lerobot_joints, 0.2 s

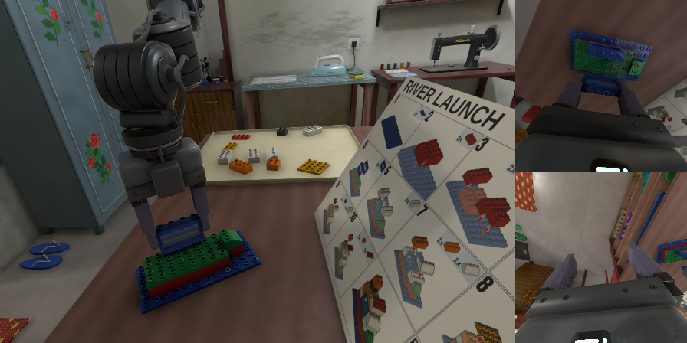R joints -22 5 -15 119 -15 -97 31, 280 -146 212, 0 0 -100, 0 100 0, 94. L joints 9 2 -12 72 -22 -80 38, 456 160 107, 0 0 -100, -9 100 0, 63. Torso joints 664. Base. Camera 809 172 351, -85 28 -45, 35 93 -9
{"right_j1.pos": -22.2, "right_j2.pos": 4.5, "right_j3.pos": -15.4, "right_j4.pos": 118.9, "right_j5.pos": -15.4, "right_j6.pos": -96.5, "right_j7.pos": 31.3, "right_grip.pos": 100, "left_j1.pos": 8.9, "left_j2.pos": 1.9, "left_j3.pos": -11.8, "left_j4.pos": 72.3, "left_j5.pos": -22.1, "left_j6.pos": -80.2, "left_j7.pos": 38.4, "left_grip.pos": 66, "t1.pos": 663.5, "forward.pos": 0.0, "left.pos": 0.0, "turn_left.pos": 0.0}

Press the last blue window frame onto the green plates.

{"right_j1.pos": -22.2, "right_j2.pos": 4.5, "right_j3.pos": -15.4, "right_j4.pos": 118.9, "right_j5.pos": -15.4, "right_j6.pos": -96.5, "right_j7.pos": 31.3, "right_grip.pos": 100, "left_j1.pos": 9.2, "left_j2.pos": 2.1, "left_j3.pos": -12.2, "left_j4.pos": 71.2, "left_j5.pos": -21.8, "left_j6.pos": -79.3, "left_j7.pos": 38.3, "left_grip.pos": 55, "t1.pos": 663.4, "forward.pos": 0.1, "left.pos": 0.0, "turn_left.pos": 0.0}
